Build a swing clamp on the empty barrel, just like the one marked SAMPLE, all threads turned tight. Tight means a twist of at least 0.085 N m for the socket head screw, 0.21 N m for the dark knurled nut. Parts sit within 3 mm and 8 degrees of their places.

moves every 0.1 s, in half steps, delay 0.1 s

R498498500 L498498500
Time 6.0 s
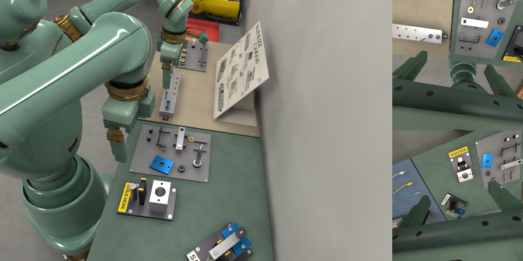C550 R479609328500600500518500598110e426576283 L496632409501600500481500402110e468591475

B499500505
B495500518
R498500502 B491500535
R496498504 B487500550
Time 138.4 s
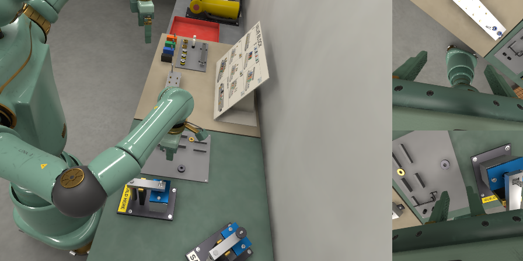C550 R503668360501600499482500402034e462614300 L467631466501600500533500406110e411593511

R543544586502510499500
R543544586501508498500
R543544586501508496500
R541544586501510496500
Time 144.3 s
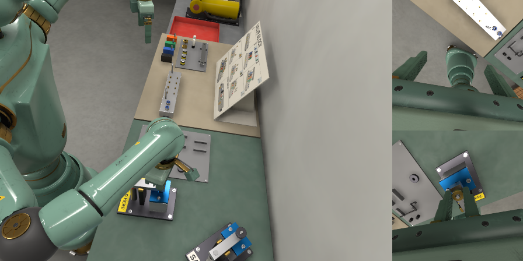C550 R496666331500600501468501405021e447615278 L467632466501600500533500406110e411593511

R498510499
R498506499
hold
R500502500
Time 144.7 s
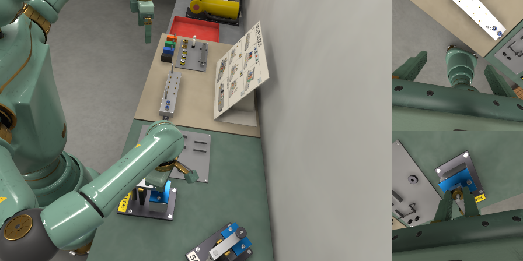C550 R496668331501600501468501405021e447616278 L467632467501600500533500406110e411593511

hold
hold
R500500500
hold
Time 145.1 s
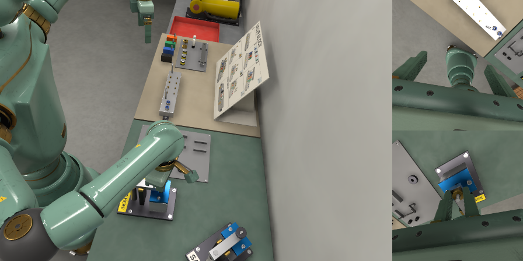C550 R497668331501600501468501405021e447616278 L467632467501600500533500406110e411593511

hold
hold
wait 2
R498500499501500498511
hold
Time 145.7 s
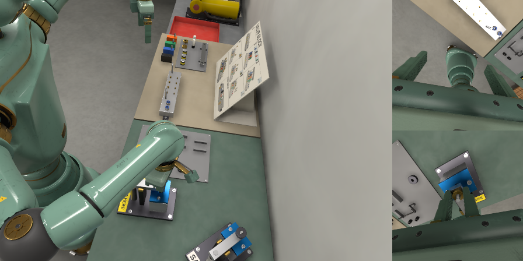C550 R497668331501600501468501405021e447616278 L467632467501600500533500406110e411593511

R500500500500500500500
R500498500
hold
hold
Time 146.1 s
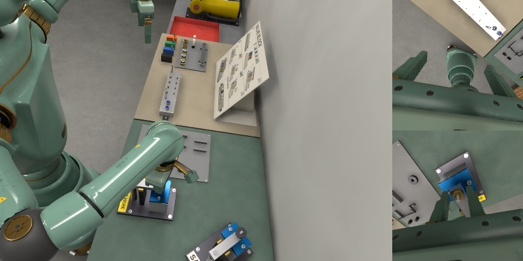C550 R497669331501600501468501405032e447617278 L467632467501600500533500406110e411593511

R498480499
R499462502500498500500
R503452511500490500500
R509454521500476500503
